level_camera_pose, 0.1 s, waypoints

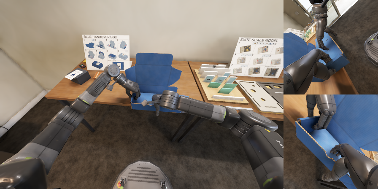R 86 508 347, 1 100 -2, -13 2 99, 83, tips 15 -1 124, 21 94 125, 4 98 125, -12 95 122, -28 95 107. L -56 483 408, 2 100 2, -99 2 15, 5, tips 16 -34 124, 23 -55 122, 7 -54 122, -10 -43 54, -22 -42 51. Base. Head 4 43. Camera 1326, 0 74 67, 100 1 0
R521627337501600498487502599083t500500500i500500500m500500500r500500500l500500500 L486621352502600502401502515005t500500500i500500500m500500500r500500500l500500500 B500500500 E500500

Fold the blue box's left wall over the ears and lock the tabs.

R522630336501600494487506599081i500499500m500495502l500501500 L486627351502600500401502515000t501483494i500500501m499501500r499500502l500501501 B501500500 E498498
